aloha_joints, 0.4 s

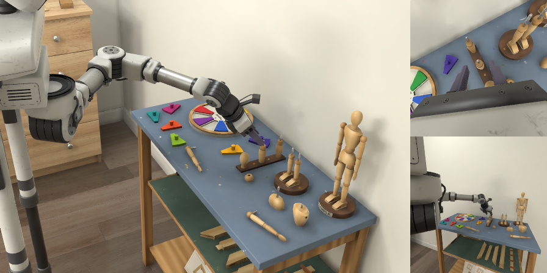R joints -68 93 95 107 120 56 -52, 854 123 109, 65 2 -76, 3 -100 0, 46. Torso joints 633. Base. Camera 360 -1217 993, 20 82 -53, 98 -21 4
[-1.182, 1.622, 1.650, 1.872, 2.087, 0.975, -0.908, 0.42, 0.633, 0.000, 0.000, 0.000]

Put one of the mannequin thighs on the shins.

[-1.138, 1.556, 1.704, 1.794, 2.156, 0.930, -0.903, 0.42, 0.633, 0.000, 0.000, 0.000]
